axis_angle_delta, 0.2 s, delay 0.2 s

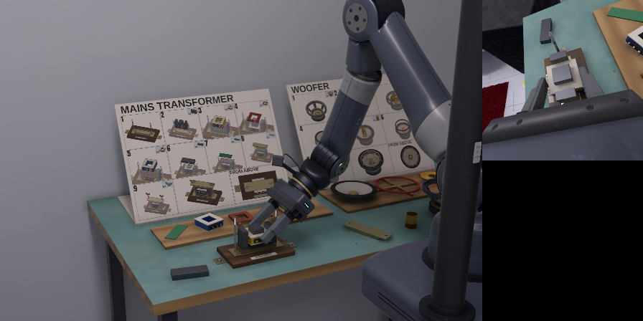R 408 261 53, -1 78 -63, 100 0 -1, 55. Base. Camera -784 857 689, 86 -40 -33, -42 -91 0

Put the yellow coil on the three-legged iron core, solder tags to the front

position: 0.0 0.0 -0.9; rotation: 0.86 -0.14 -0.49 0.1; gripper: 4.5
base: 0.0 0.0 0.0
